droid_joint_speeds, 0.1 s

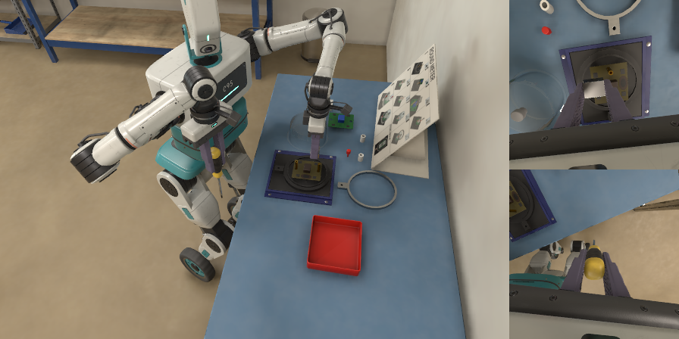R joints 137 59 -93 112 -52 114 -113, 320 -270 288, 0 1 -100, -11 -99 -1, 29. L joints 112 26 -105 101 -71 82 -84, 432 82 99, 1 0 -100, 42 -91 1, 37. Torso joints 323. Base. Camera 852 -764 1057, -42 52 -75, 81 59 -5

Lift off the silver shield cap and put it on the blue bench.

[0.00, 0.01, 0.00, 0.00, 0.00, 0.00, 0.00, 1.00, -0.11, 0.59, -0.13, 0.26, -0.24, -0.04, -0.30, 1.00, 0.000, 0.000, 0.000, 0.00]
